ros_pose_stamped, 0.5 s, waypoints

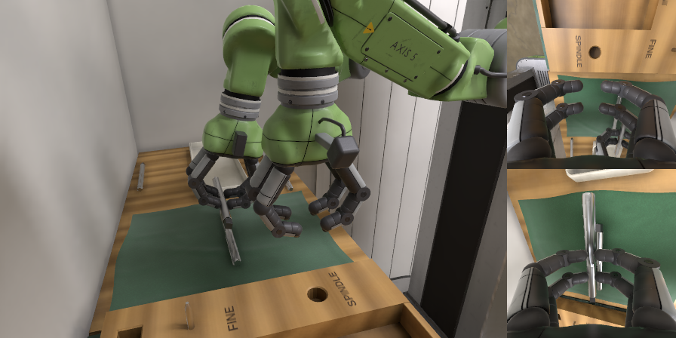R 563 134 50, 25 0 -97, -97 0 -25, 8, tips 18 -12 130, 18 12 130, -18 12 130, -18 -12 130. L 478 292 92, 0 -1 -100, 100 0 0, 22, tips 18 19 131, 18 -19 130, -18 -19 130, -18 19 130. Base. Camera 599 606 314, -18 -90 -40, -98 21 -5
right_pose: {position: {x: 0.5629, y: 0.1337, z: 0.0499}, orientation: {x: -0.702, y: 0.701, z: -0.091, w: 0.089}}
right_gripper: {position: 0.0080}
right_thumb: {thumb_x: 0.0184, thumb_y: -0.0125, thumb_z: 0.1296}
right_index: {index_x: 0.0184, index_y: 0.0115, index_z: 0.1300}
right_middle: {middle_x: -0.0184, middle_y: 0.0117, middle_z: 0.1301}
right_ring: {ring_x: -0.0184, ring_y: -0.0121, ring_z: 0.1302}
left_pose: {position: {x: 0.4776, y: 0.2918, z: 0.0918}, orientation: {x: 0.706, y: 0.708, z: -0.003, w: 0.001}}
left_gripper: {position: 0.0222}
left_thumb: {thumb_x: 0.0184, thumb_y: 0.0191, thumb_z: 0.1306}
left_index: {index_x: 0.0184, index_y: -0.0191, index_z: 0.1302}
left_middle: {middle_x: -0.0184, middle_y: -0.0191, middle_z: 0.1302}
left_ring: {ring_x: -0.0184, ring_y: 0.0191, ring_z: 0.1303}
base: {forward: 0.0000, left: 0.0000, turn_left: 0.000}

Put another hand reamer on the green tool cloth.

right_pose: {position: {x: 0.5459, y: 0.1617, z: 0.0141}, orientation: {x: -0.702, y: 0.701, z: -0.092, w: 0.089}}
right_gripper: {position: 0.0000}
right_thumb: {thumb_x: 0.0184, thumb_y: -0.0098, thumb_z: 0.1274}
right_index: {index_x: 0.0184, index_y: 0.0044, index_z: 0.1260}
right_middle: {middle_x: -0.0184, middle_y: 0.0044, middle_z: 0.1259}
right_ring: {ring_x: -0.0184, ring_y: -0.0051, ring_z: 0.1261}
left_pose: {position: {x: 0.4776, y: 0.2914, z: 0.0920}, orientation: {x: 0.706, y: 0.708, z: -0.003, w: 0.001}}
left_gripper: {position: 0.0224}
left_thumb: {thumb_x: 0.0184, thumb_y: 0.0189, thumb_z: 0.1306}
left_index: {index_x: 0.0184, index_y: -0.0196, index_z: 0.1305}
left_middle: {middle_x: -0.0184, middle_y: -0.0196, middle_z: 0.1305}
left_ring: {ring_x: -0.0184, ring_y: 0.0196, ring_z: 0.1305}
